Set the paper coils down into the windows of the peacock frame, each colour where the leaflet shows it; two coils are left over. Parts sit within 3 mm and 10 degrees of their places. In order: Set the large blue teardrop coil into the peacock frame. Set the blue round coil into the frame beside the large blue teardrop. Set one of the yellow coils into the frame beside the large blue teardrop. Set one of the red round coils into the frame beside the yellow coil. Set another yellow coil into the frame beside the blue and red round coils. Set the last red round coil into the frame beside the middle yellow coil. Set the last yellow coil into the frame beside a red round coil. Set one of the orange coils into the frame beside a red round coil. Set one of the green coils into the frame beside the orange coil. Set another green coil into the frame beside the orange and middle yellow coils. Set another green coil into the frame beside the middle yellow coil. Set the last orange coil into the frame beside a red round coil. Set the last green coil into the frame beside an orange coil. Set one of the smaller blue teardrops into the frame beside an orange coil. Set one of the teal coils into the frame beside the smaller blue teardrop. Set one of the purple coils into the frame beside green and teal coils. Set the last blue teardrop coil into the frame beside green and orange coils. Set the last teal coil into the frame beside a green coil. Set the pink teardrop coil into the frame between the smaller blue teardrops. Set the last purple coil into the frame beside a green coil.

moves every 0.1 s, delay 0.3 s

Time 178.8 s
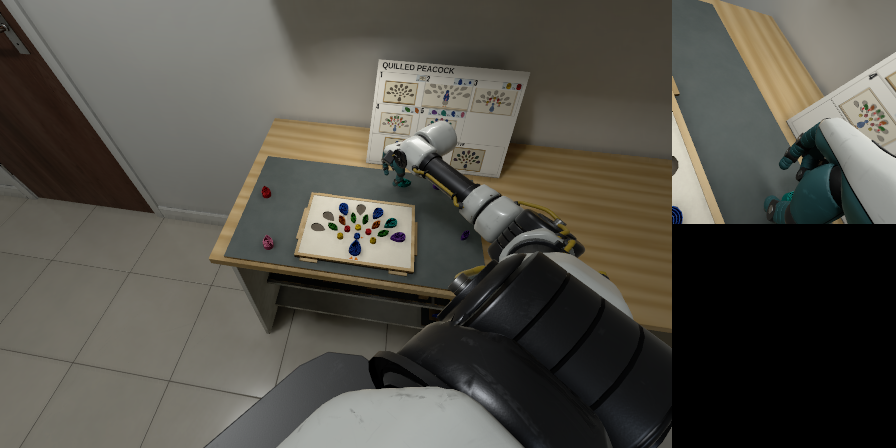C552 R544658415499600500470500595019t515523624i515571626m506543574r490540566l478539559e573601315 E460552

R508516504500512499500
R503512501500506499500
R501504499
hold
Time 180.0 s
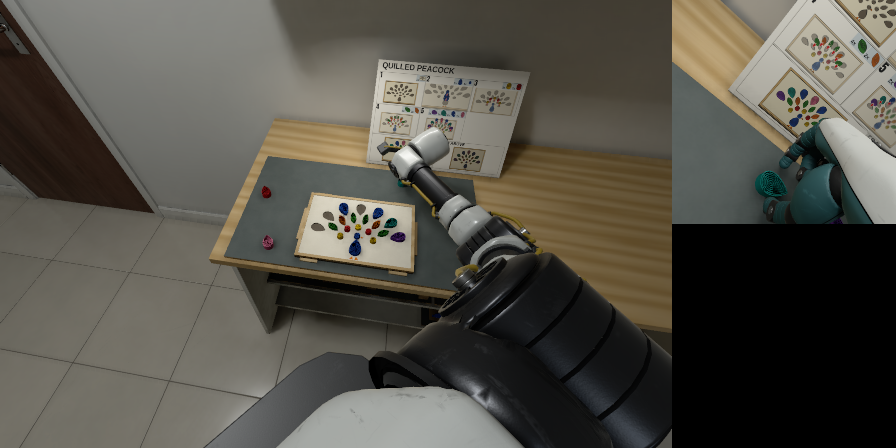C552 R553665420500600500509500600021t515522625i515572626m506544574r490540566l478539559e564606316 E460552

hold
hold
hold
Rt500505500i500494500
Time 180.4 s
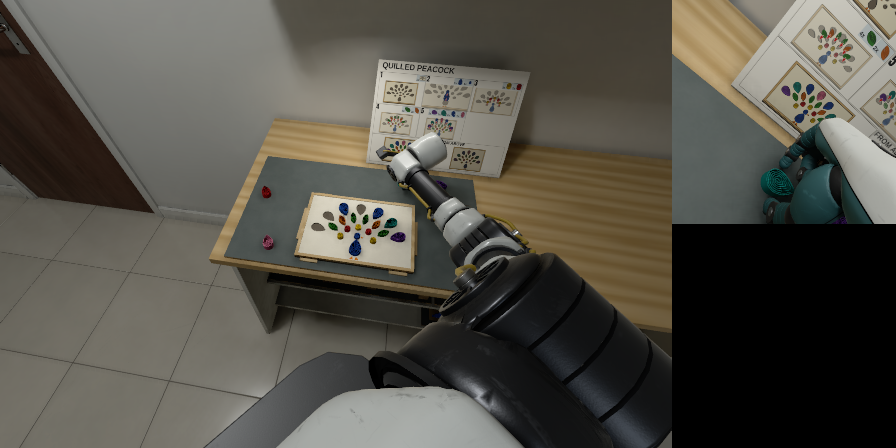C552 R553669420500600500509500600022t515521624i515572626m506544574r490540566l478539559e562607316 E460552

hold
Ri500494500
Rt500504500i500494500
Ri500494500
Rt500503500i500494500
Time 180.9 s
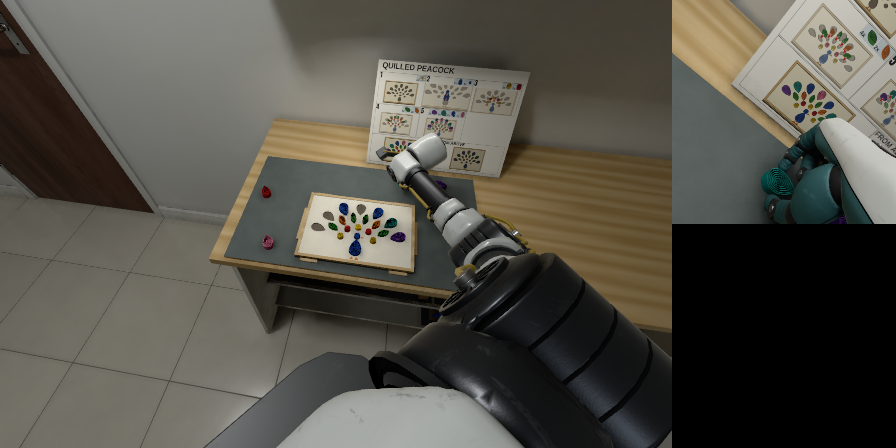C552 R553668420500600500509500600015t515526624i515567626m506544574r490540566l478539559e562607316 E460552

Ri500496498
Rt500504499i500495498m500500497r500500497l500500498
R500497499
R500490499i500497499m500500497l501500497
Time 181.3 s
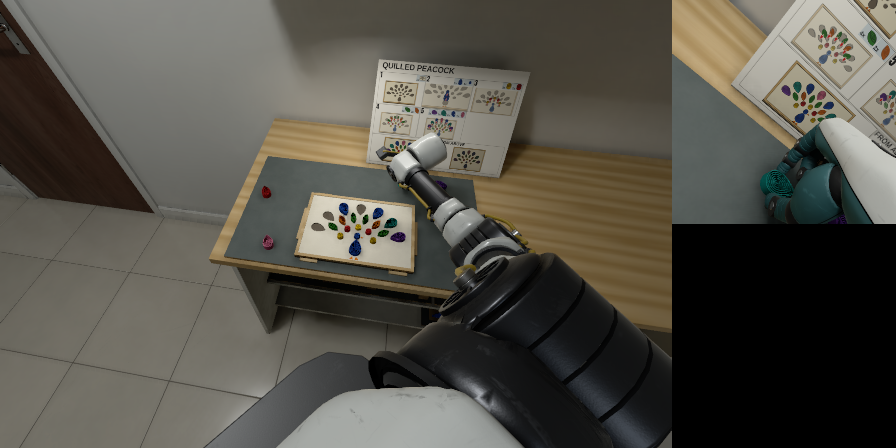C552 R553668420500600500509500600012t515526625i515563626m506544574r490540566l478539559e562607316 E460552

R498482498m500500497r500500497l501501498
R493476494500503500500
R484475489500506500500
R471480482500511500500
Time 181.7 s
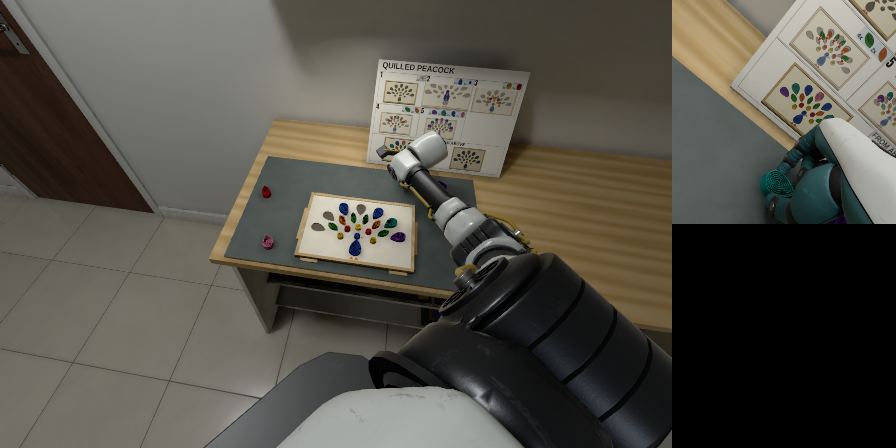C552 R553666420500600500509500600012t515526624i515563625m506544571r491540563l479540556e564606316 E460552

R458487475500516500500
R447493469500520500500
R441494466500523500500
R439495464500524500500
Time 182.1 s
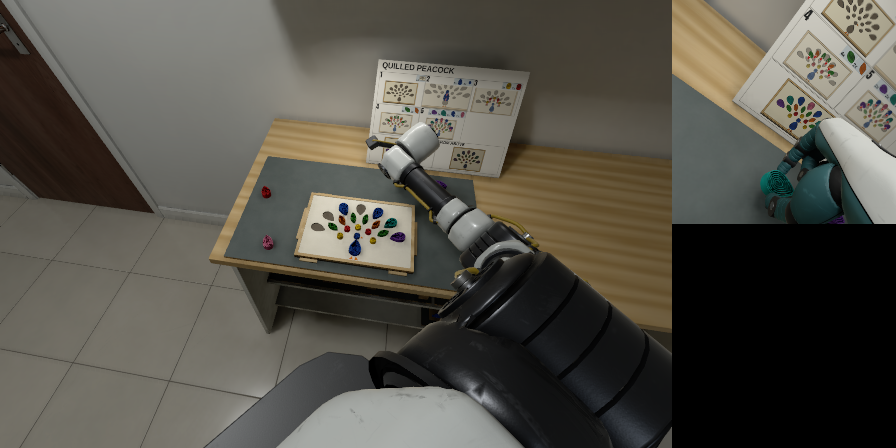C552 R543658414500600500522500598012t515526624i515563625m506544569r491540561l479540556e564609313 E460552

R439497464499524500500
R439499465499523500500
R442500467499522500500
R451502471500519500500
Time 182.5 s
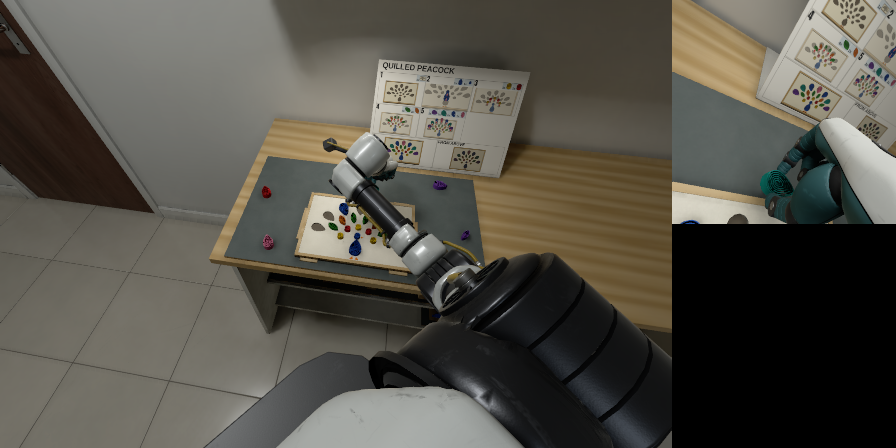C552 R520657401500600501552499586012t515526624i515563625m506544569r491540561l479540556e543621307 E460552

R461503477500515500500
R474509484499510500500
R484513490499506500500
R494515494
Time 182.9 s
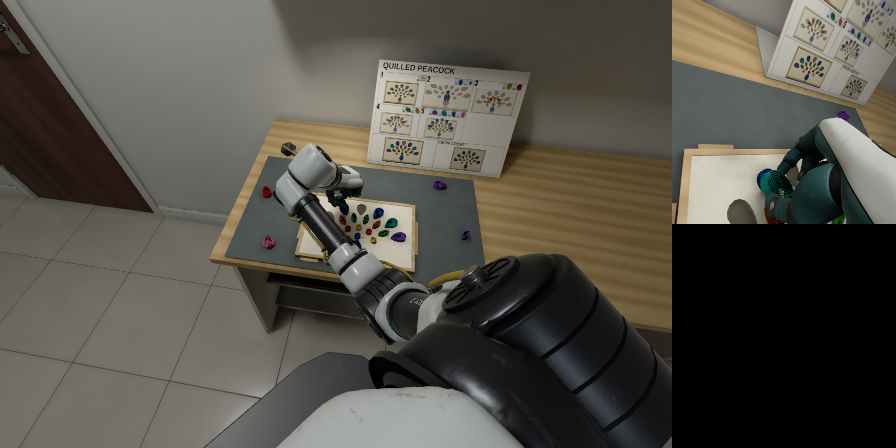C552 R501658390500600501572500569012t515526624i515563625m506544569r491540561l479540556e520624302 E460552

R498511497
R500506499
hold
hold
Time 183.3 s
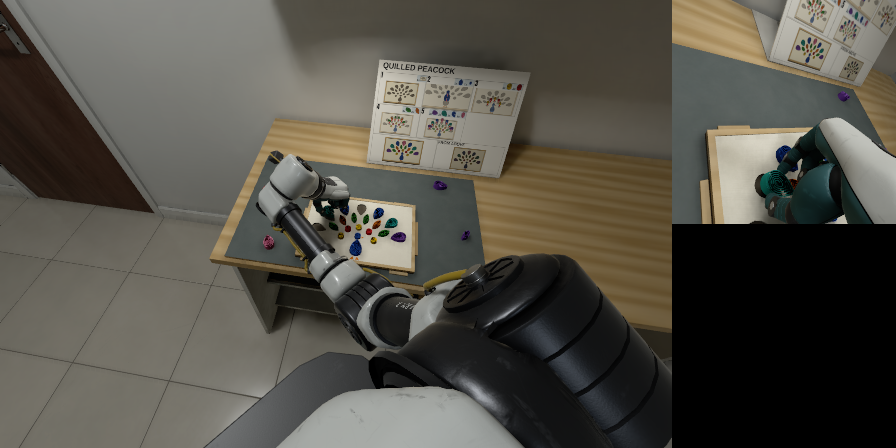C552 R497663387500600500576500565012t515526624i515563625m506544569r491540561l479540556e516624300 E460552

hold
R500499499
R501500499500501500500
R501501499500502500500
R500501499
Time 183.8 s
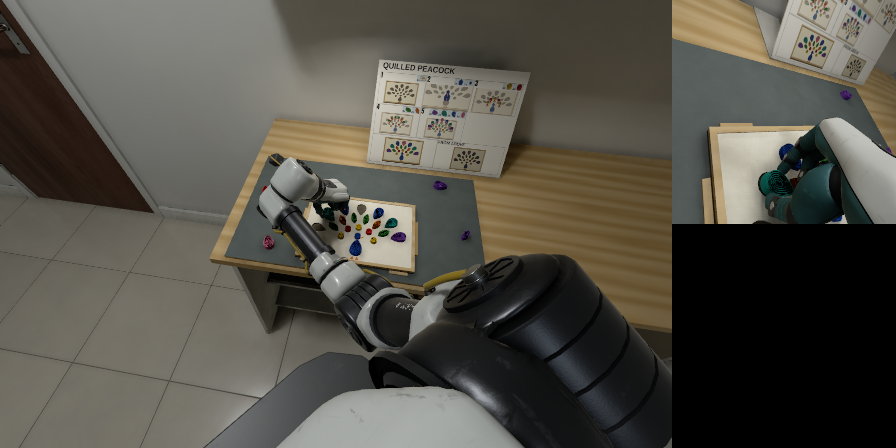C552 R497664387500600500576500565012t515526624i515563625m506544569r491540561l479540556e516624300 E460552

R500502499
R500503499
R500502499
hold
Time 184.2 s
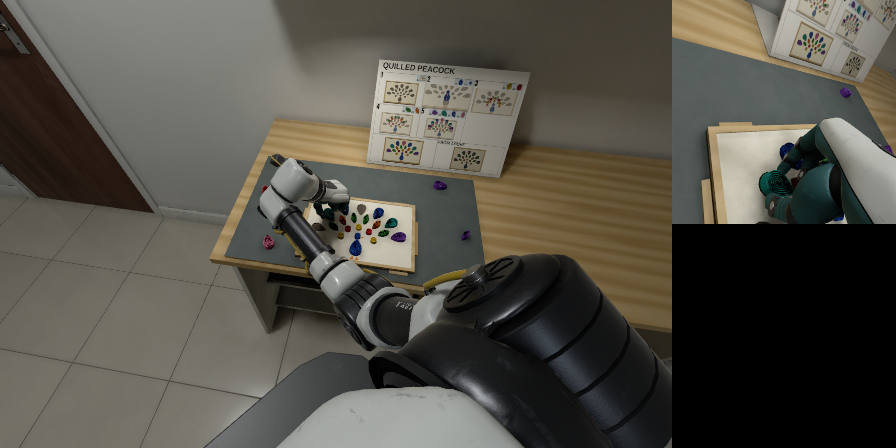C552 R497666388500600500577500564012t515526624i515563625m506544569r491540561l479540556e515624300 E460552

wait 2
Rt500502500i500498500
Rt500499500i500499500
Rt500498500i500502500
Rt500496500i500504500
Ri500504500
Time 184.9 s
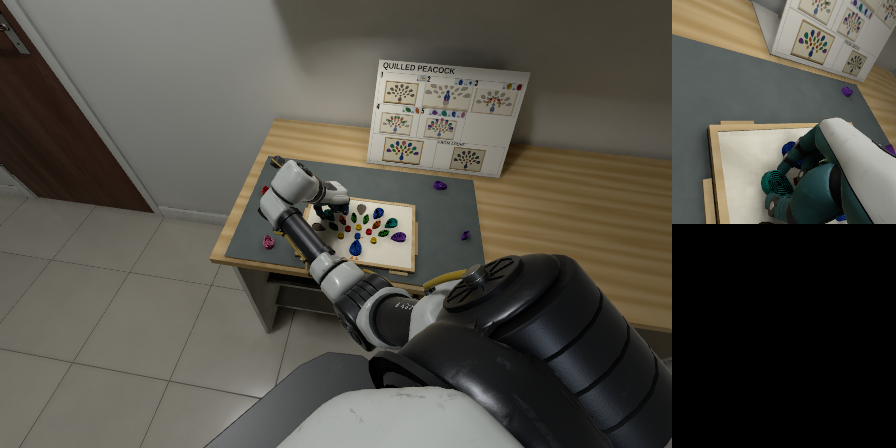C552 R497667388500600500577500564013t515526625i515563626m506544569r491540561l479540556e515624300 E460552

Rt500499500i500505500m500500501r500500501l500500501
Rm500500502r500500502
Rl500500502
R500495499t500501500m500500502r500500502
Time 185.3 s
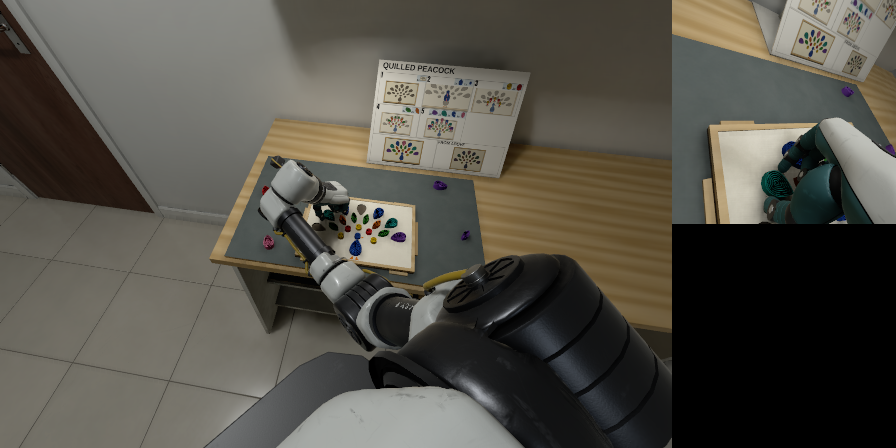C552 R497667388500600500577500564018t515522624i515567625m506544569r491540561l479540556e515624300 E460552

R500489499m500500502l500499501
R497483497501501500500r500500502l500499501
R491482493501503500500m500500502
R480485487500506500500l500500501
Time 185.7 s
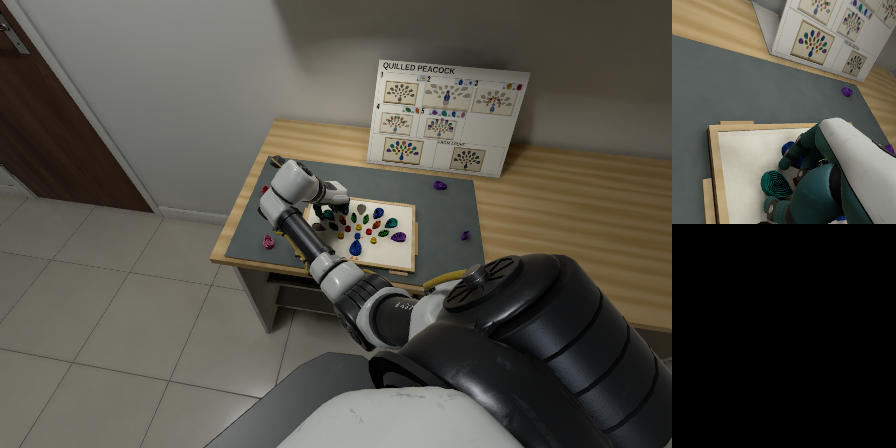C552 R497665388500600500577500564019t515523624i515570625m506544572r491540564l479540558e515624300 E460552

R468489481500510500500r499500501l500500501
R458493475500514499500m500500501
R451495471500516499500
R449496469500517500500
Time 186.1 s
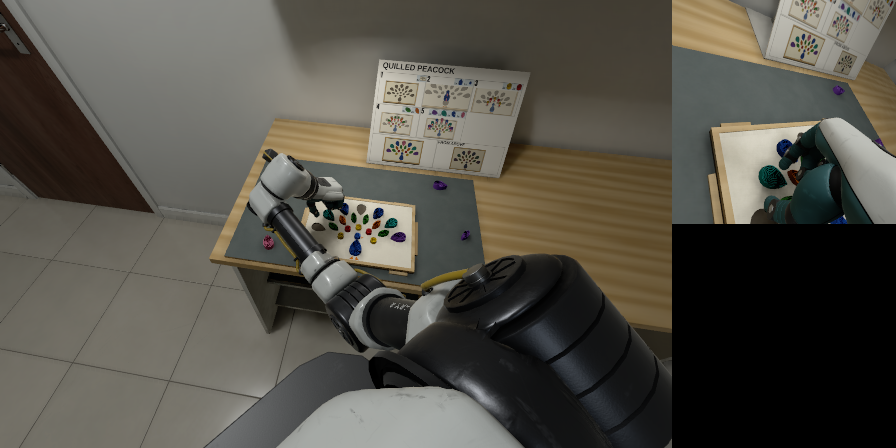C552 R490660384500600500581500558018t515523624i515570625m506544573r490540565l479539559e509623299 E460552

R450497469500517500500
R455500472500515500500
R463503477500512500500
R473508483500509501500
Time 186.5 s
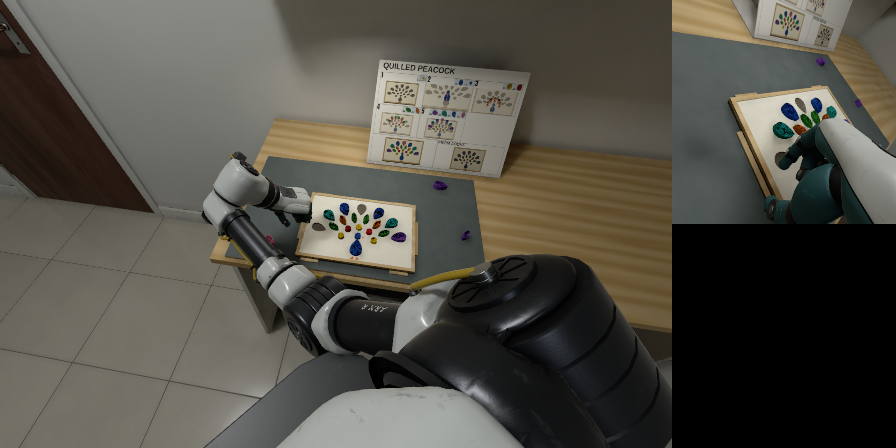C552 R471659372500600501592499538018t515523624i515570625m506543574r490540566l478539559e492617296 E460552

R483513489499506501500
R491513493
R496507497500501500500
R499501498
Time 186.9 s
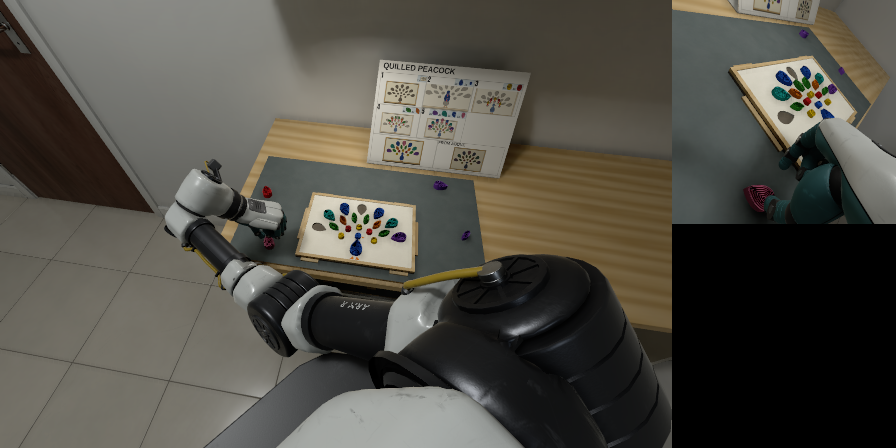C552 R460662365500600500597500525018t515523624i515570625m506543574r490540566l478539559e484611295 E460552

hold
hold
R499499499t500498500i499502500
R499501499
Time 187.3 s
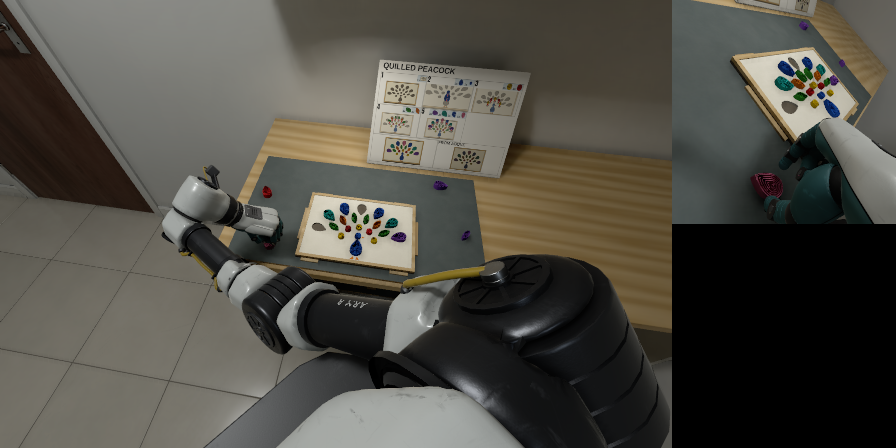C552 R459664365500600500597500524018t515523624i515570625m506543574r490540566l478539559e483610295 E460552

R499505499i500502500
R500508498
R500508498
R500504499
R500501499
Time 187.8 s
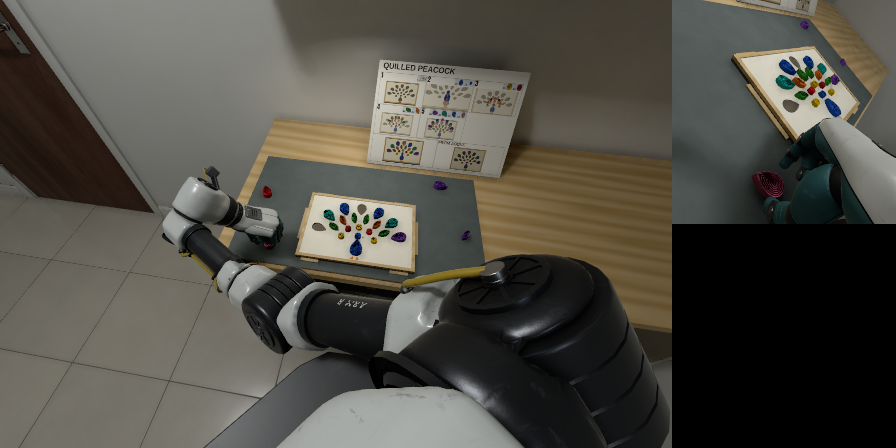C552 R458666365500600500597500524021t515522624i515572625m506544574r490540566l478539559e483610296 E460552

hold
hold
Rt501506500i500495500
hold
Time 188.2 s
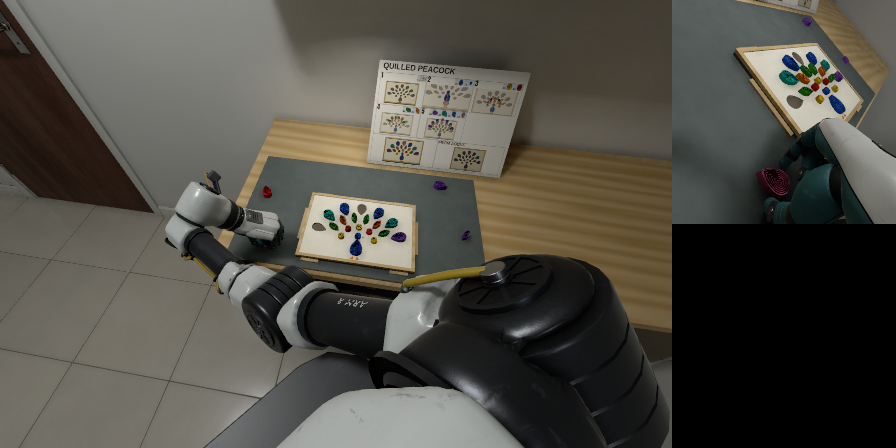C552 R458668365500600500597500525021t515522624i515572625m506544574r490540566l478539559e483610296 E460552

Rt500505500i500495500
Rt500504500i500495500
Rt500504500i500495500
Rt500504500i500494500
Rt500503499i500496499
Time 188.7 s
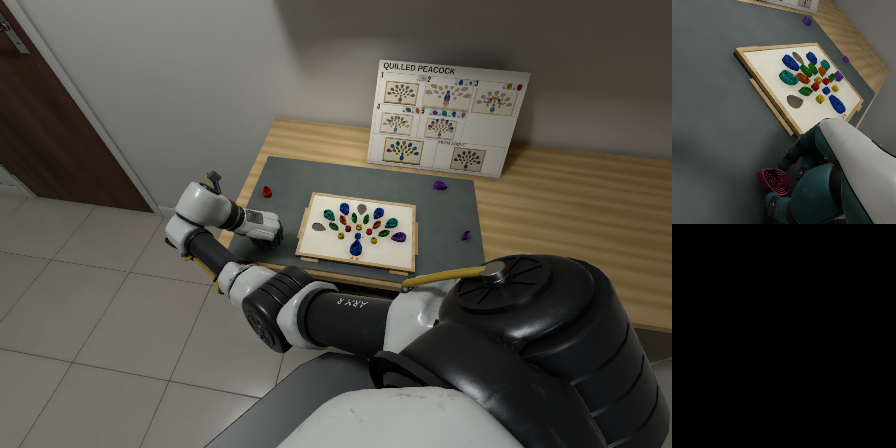C552 R458668365500600500597500525013t515527624i515568626m506544574r490540566l478539559e483610296 E460552

Rt500504498i500495498m500500497r500500498l501500498
R500497499r500500497
R500490499i500497499m500500497l501500497
R500482499500499500500t500504499m500500497r500501497
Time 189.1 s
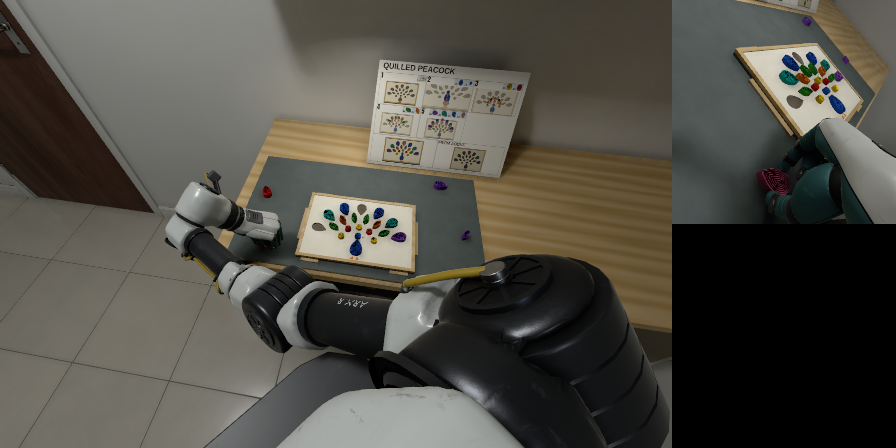C552 R458668365500600500597500525011t515528624i515565626m506544574r490540565l479539559e483610296 E460552

R503478501500495500500
R508477503500489500500i501496499m500500498l500501499
R516483506500481500500
R523489509500472500500
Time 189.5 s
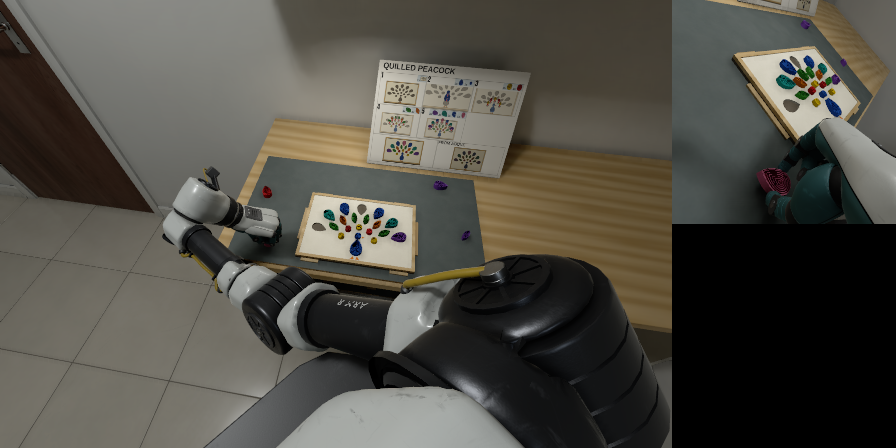C552 R458663365500600500596500527011t515528624i515565625m507544570r490541562l479539556e483611295 E460552

R529494512500465499500
R532494513500461499500
R532494514501460500500
R533495514501459500500
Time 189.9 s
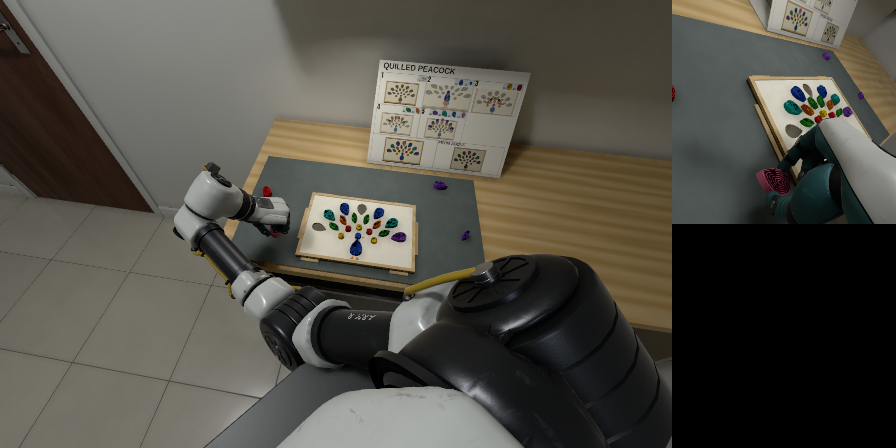C552 R465659368500600500585500552011t515528624i515565625m507544569r490541561l479540555e489616291 E460552

R533496514500459500500
R533496514500459500500
R532496514500459500500
R532496514501459500500
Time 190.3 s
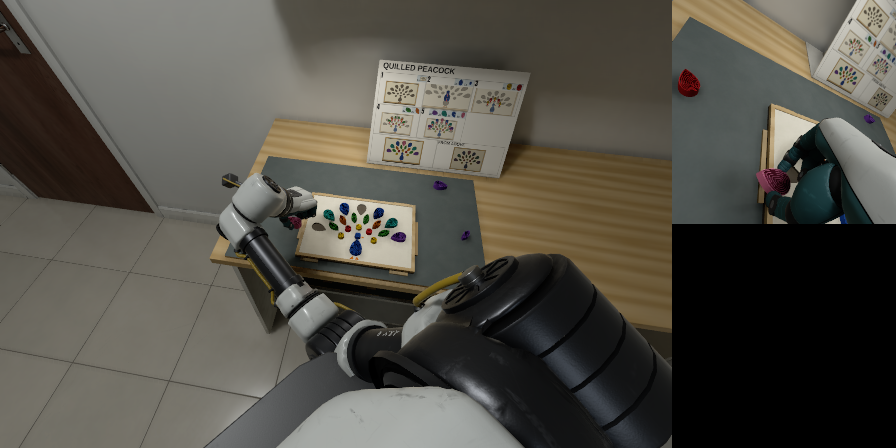C552 R479657375500600500539500592011t515528624i515565625m507544569r490541561l479540555e510628285 E460552

R532497514501459500500
R532498514500459500500
R532499514500458500500
R532499515499459500500
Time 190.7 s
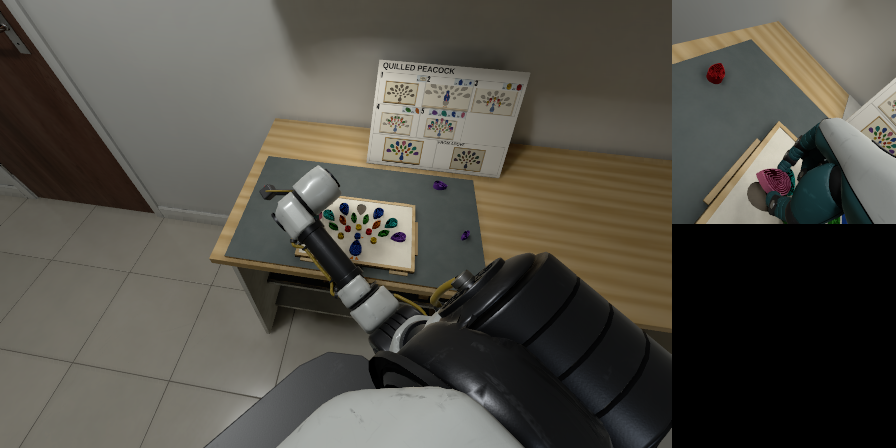C552 R492657381500600500485500599011t515528624i515565625m507544569r490541561l479540555e537629291 E460552

R532500514499460500500
R533501515499460501500
R532501515499462501500
R531501515500463501500
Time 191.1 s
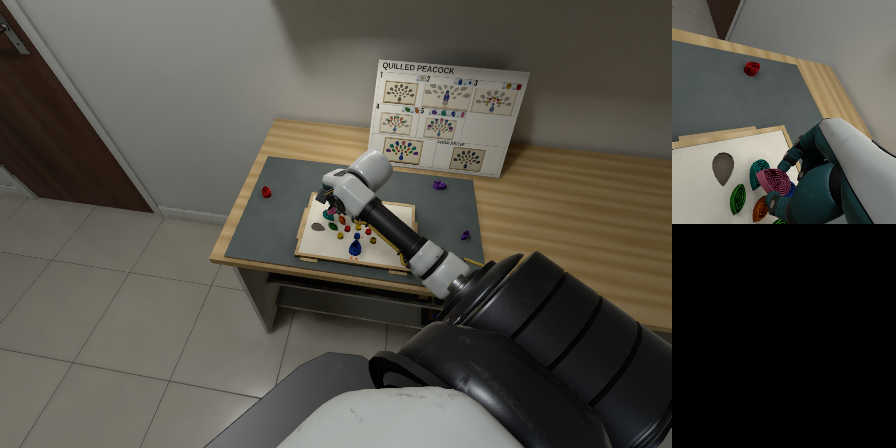C552 R504657386501600500434501575011t515528624i515565625m507544569r490541561l479540555e565615303 E460552

R526501512500468501500
R521502510500474501500
R514505506500482500500
R508509503500489500500
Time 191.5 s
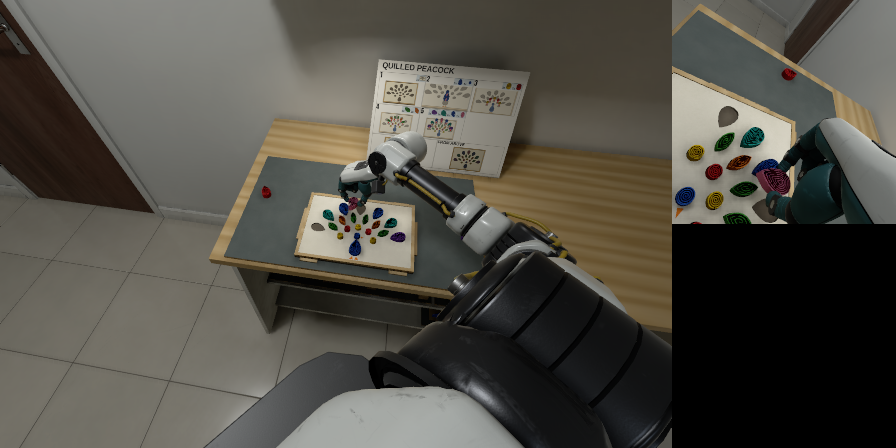C552 R516658392500600500406500534011t515528624i515565625m507544569r490541561l479540555e573602314 E460552

R503512500500494500500
R501511499
R500507499
R500502499
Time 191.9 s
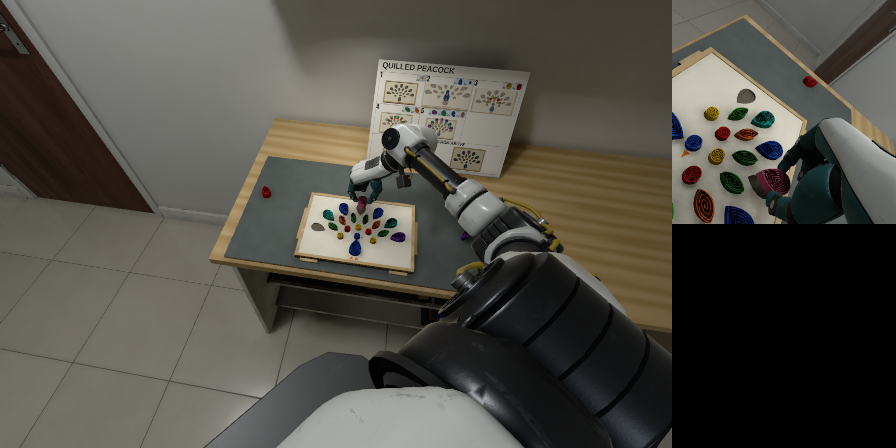C552 R520662394500600500401500516011t515528624i515565625m507544569r490541561l479540555e569602318 E460552

hold
hold
R499499498500501500500
R498500498500503500500
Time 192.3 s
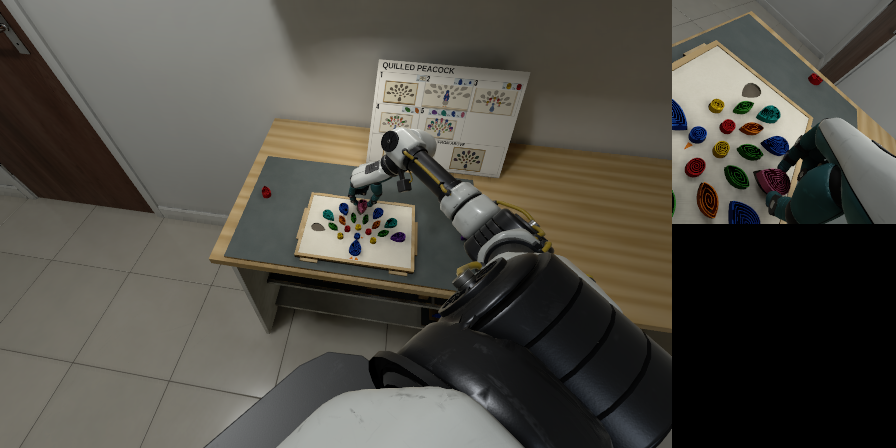C552 R520664394500600500401500516011t515528624i515565625m507544569r490541561l479540555e567603318 E460552

R497501498500504500500
R498502498
R499502499
R500503499
R500503499
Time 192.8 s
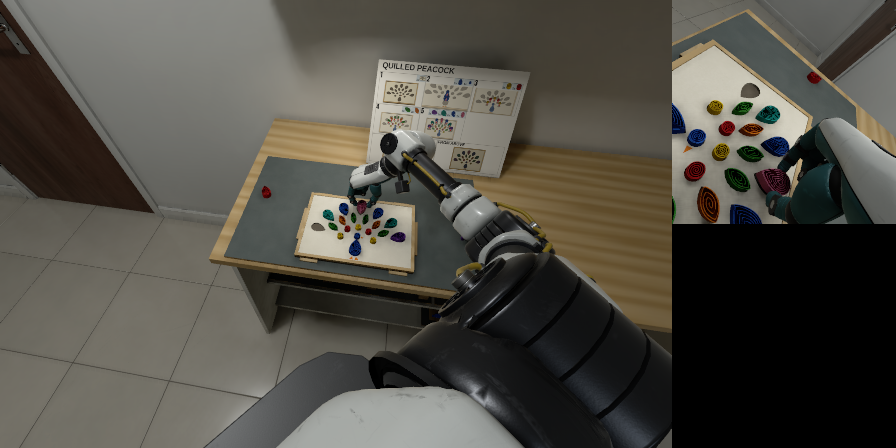C552 R519665394500600500402500519011t515528624i515565625m507544569r490541561l479540555e568604317 E460552

hold
hold
hold
Rt501502500i500498500
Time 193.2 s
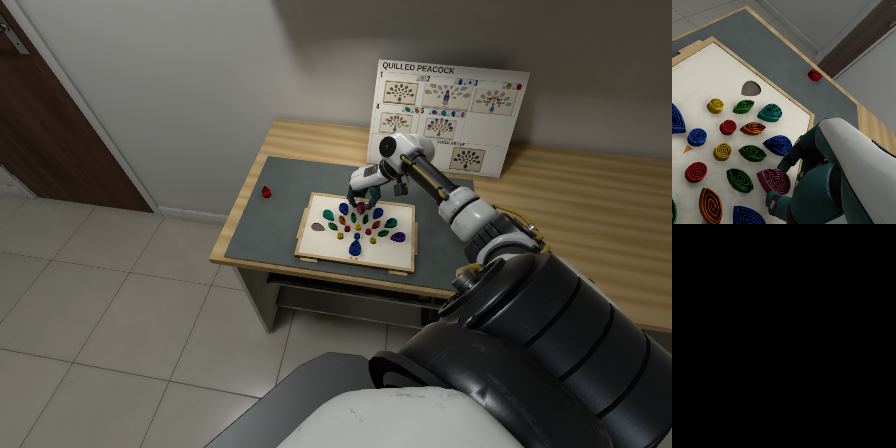C552 R519667394500600500402500520011t515528624i515565625m507544569r490541561l479540555e567604316 E460552

Rt500501500i500499500
Rt500498500i500501500
Rt500497500i500503500
R499499499
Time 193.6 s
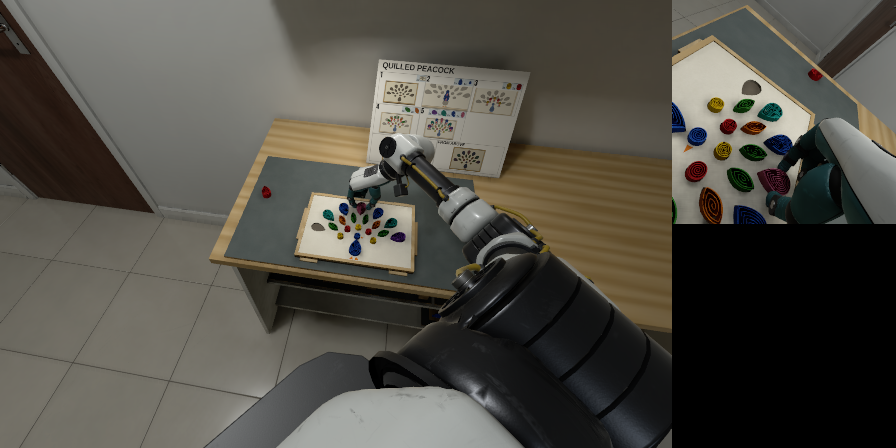C552 R519667394500600500402500520012t515528624i515566626m507544569r490541561l479540555e567604316 E460552

hold
Ri500502500
hold
R499497499i500502500
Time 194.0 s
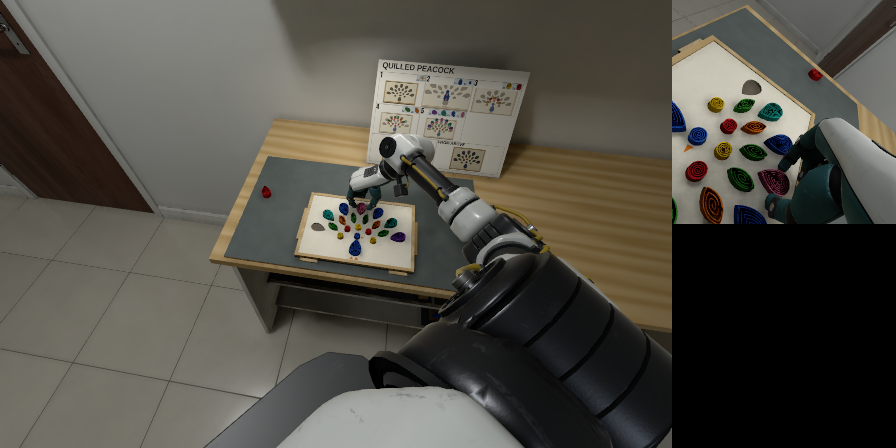C552 R519667394500600500402500520016t515525624i516568625m507544569r490541561l479540555e567604317 E460552

R499490499i500502500
R502484499500502499500m500500501r500500501l500500501
R508481502500506499500t500499500m500500503r500500502l500500502
R516483505500513500500m500500504l500499503
R527486510500522501500i499500500m500500502r500500502
R538490514500531500500m500500502r500500502l501499502
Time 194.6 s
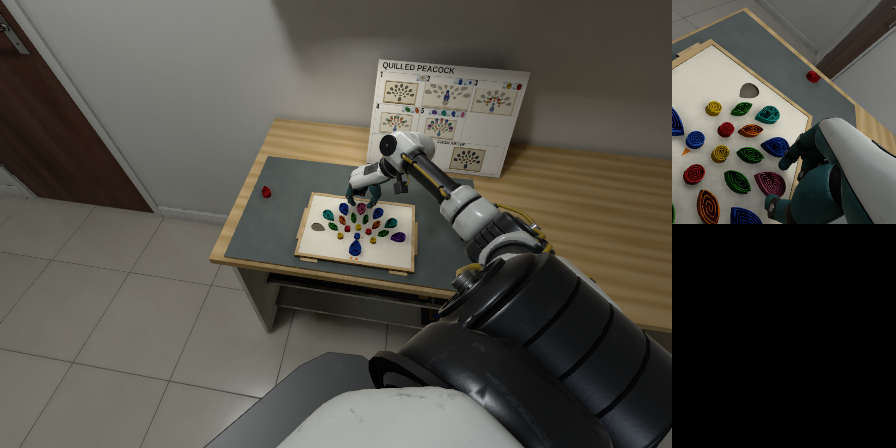C552 R520663394500600500402500521017t515525624i516570625m507544569r490541562l478540556e570602316 E460552

R546493517500538500500m500500502r500500502
R551494519500542500500
R551495519500543500500r500499501
R551495520501544500500
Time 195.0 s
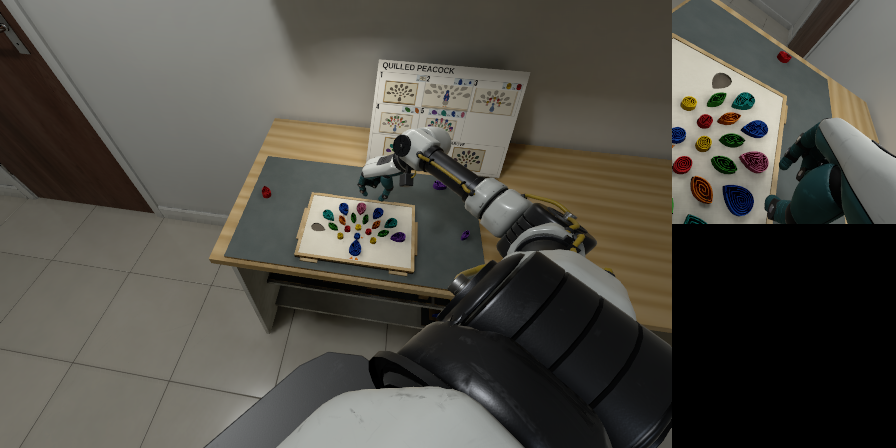C552 R532659399500600500414501552017t515524624i515570625m507544573r490541564l479539559e583592314 E460552

R552497521501544500500
R552498521501544500500
R552500520500543499500
R549502518500541499500
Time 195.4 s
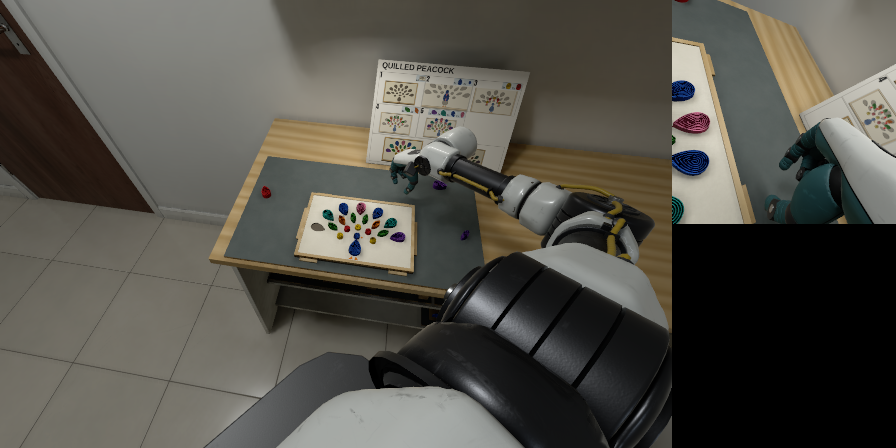C552 R552657407500600500457500590017t515524624i515570625m507544574r490540566l479539559e589586312 E460552

R541506515500534499500
R532510511500527499500
R520515506500518499500
R511516503500511499500
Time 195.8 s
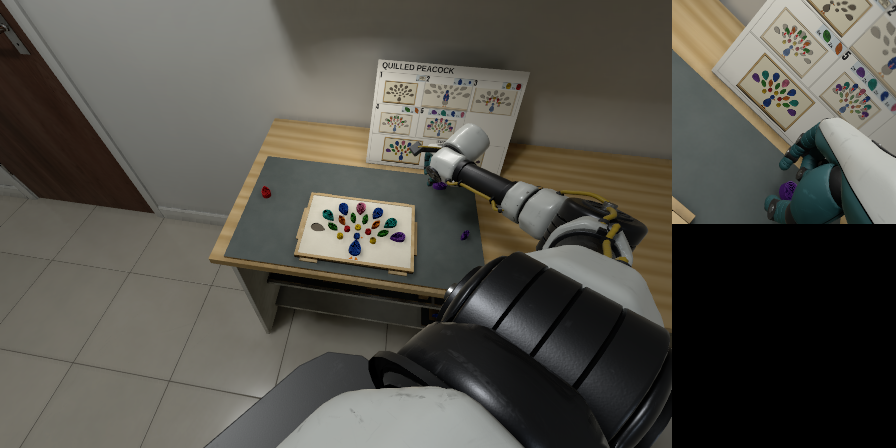C552 R572658415499600500511500599017t515524624i515570625m507544574r490540566l479539559e584592313 E460552

R503511500
R500504499
R499499498
hold
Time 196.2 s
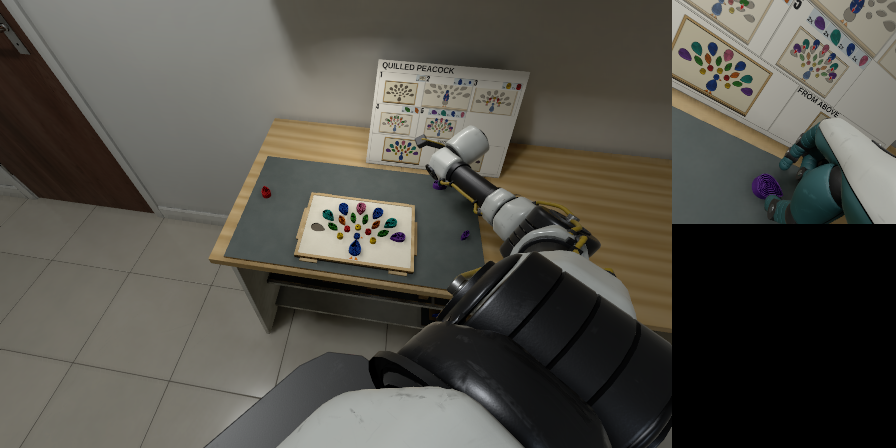C552 R580664418500600500533500594017t515524624i515570625m507544574r490540566l479539559e576599315 E460552

Rt500497500i500502500
R498499498500501500500
R497500498
R497503498
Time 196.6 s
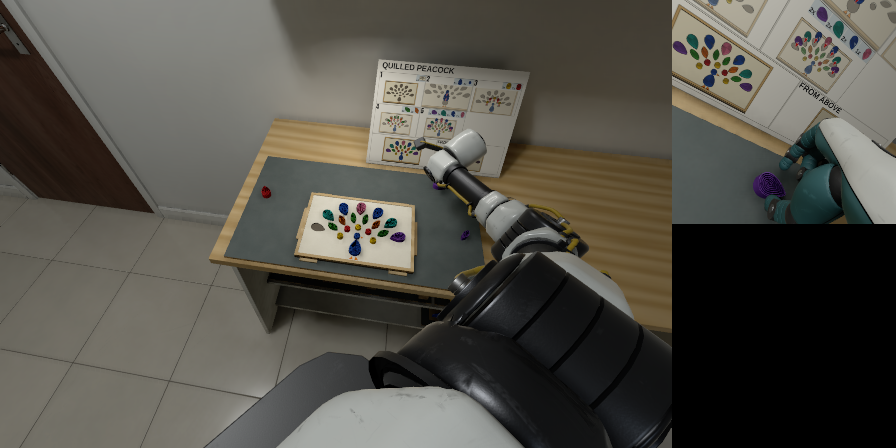C552 R580664418500600500533500594018t515524624i515570625m507544574r490540566l479539559e576599315 E460552

R498507498
R499508498
R499506498
R499502499
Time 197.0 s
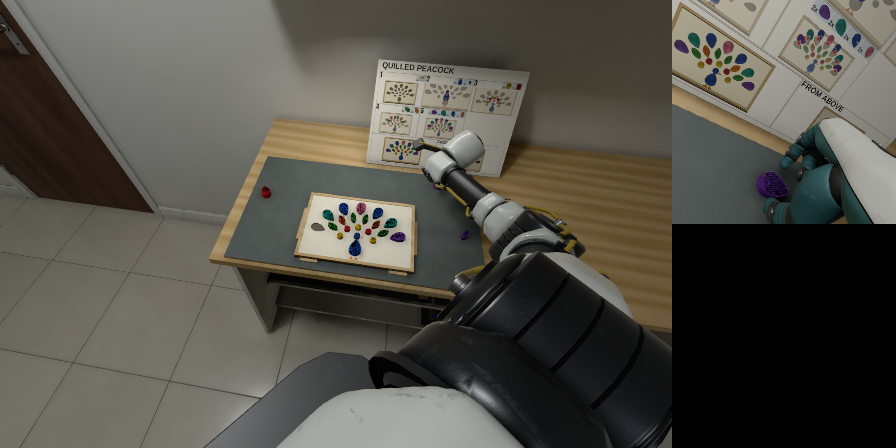C552 R579666418500600500534500594021t515521624i515572625m507544574r490540566l479539559e574600315 E460552

hold
hold
hold
hold
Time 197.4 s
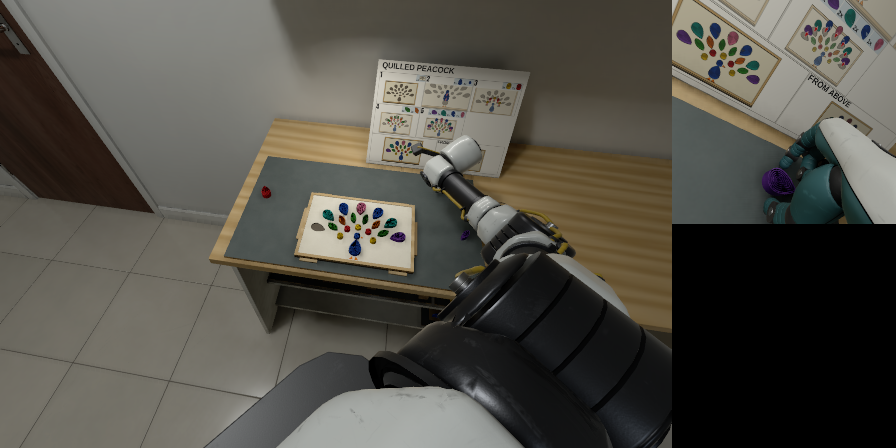C552 R579668418500600500534500594021t515521624i515572625m507544574r490540566l479539559e573601315 E460552

hold
hold
R499497498
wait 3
R499499499t500505500i500495500
hold
hold
Rt500504500i500495500
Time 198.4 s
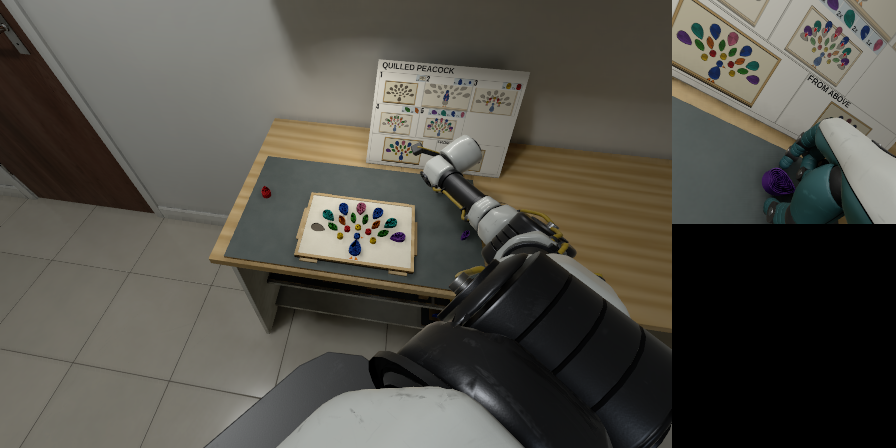C552 R579668418500600500534500594021t515521624i515572625m507544574r490540566l479539559e573601315 E460552

Ri500495500
R500497498t500503500i500495500
R499490498t500501500i500498499
R498482498t501503499i501496499m500500498r500501498l500500498
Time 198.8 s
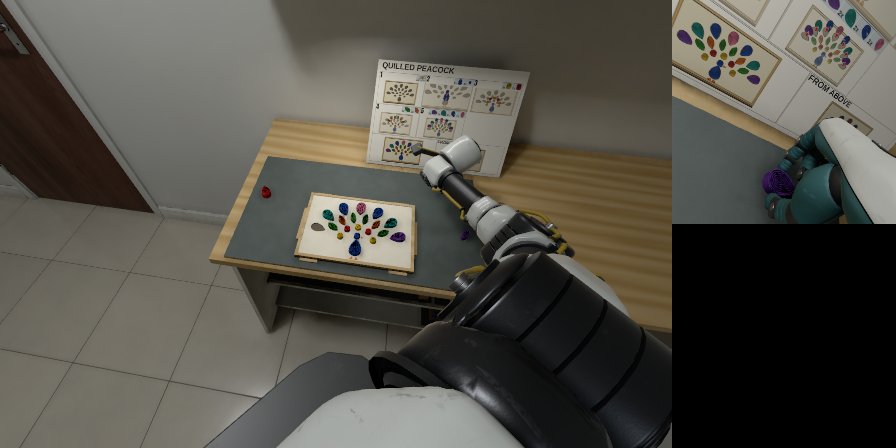C552 R579669418500600500534500594013t515527624i515566625m507544574r490540566l479539559e573602315 E460552

R492474496t501506499i501495499m500500497r500500497
R483473491m500500497r500500497l500500497
R467479484500501500500m500500497r500500497l500501498
R453487477t500504499m500500497r500501498
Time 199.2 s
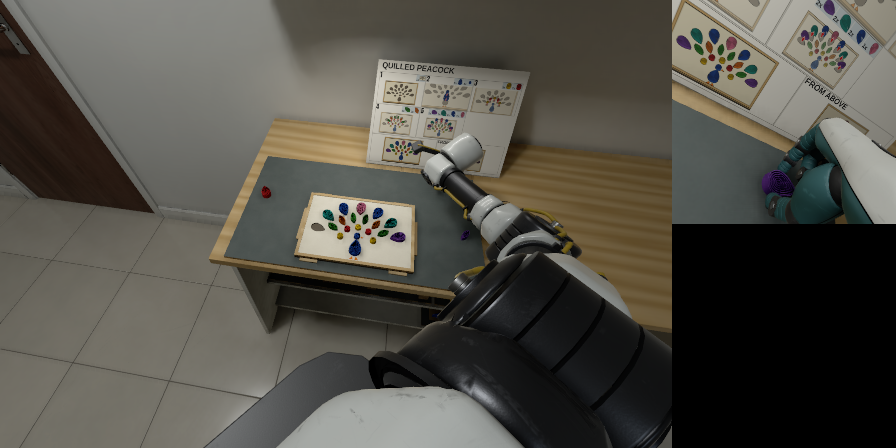C552 R578665417500600500534500594012t515527624i515565625m507544573r490540565l479539558e577599314 E460552

R441491473500501500500l500501499
R434493470500501500500
R432494469499502500500
R431495469
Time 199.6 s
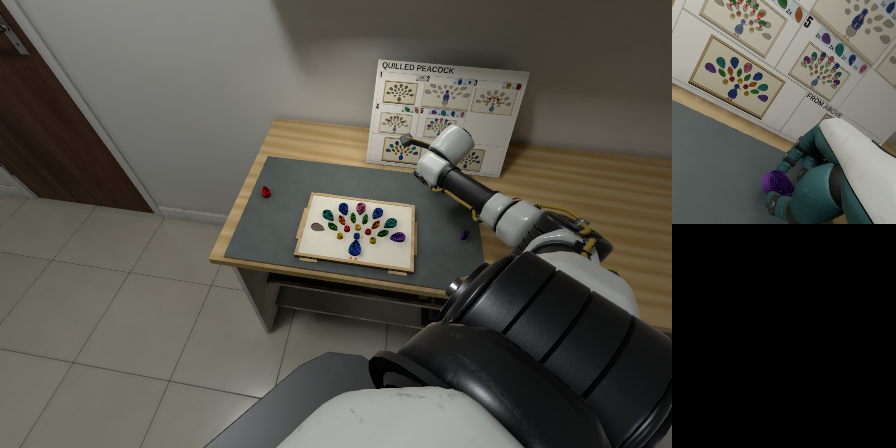C552 R564658411500600501535499594012t515528624i515565626m507544569r490541561l478540556e581598310 E460552

R431496470499502501500
R431498470
R430499469500501500500
R431500469500501500500
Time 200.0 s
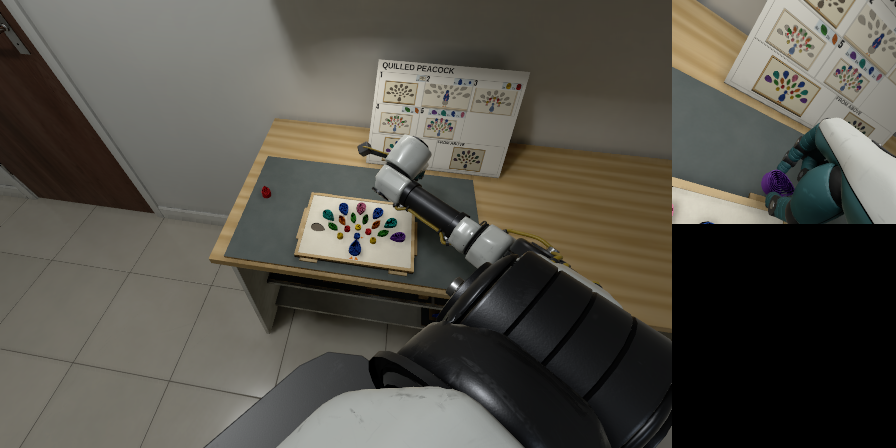C552 R538656399501600500537499593012t515527624i515564626m507544569r490541561l478540555e567614305 E460552

R433501469500502500500
R437502471
R446503476
R457505480500501500500
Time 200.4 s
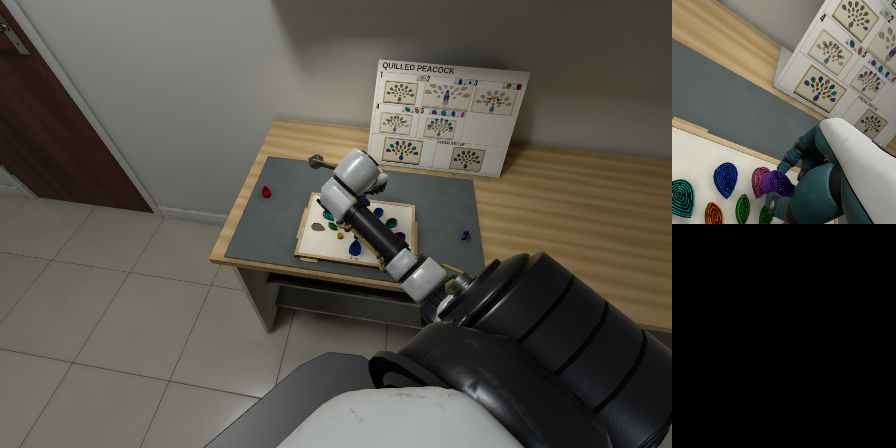C552 R512656387500600500539500592012t515527624i515564626m507544569r490541561l478540555e539627296 E460552

R471510487
R483515492
R492516496
R498512497
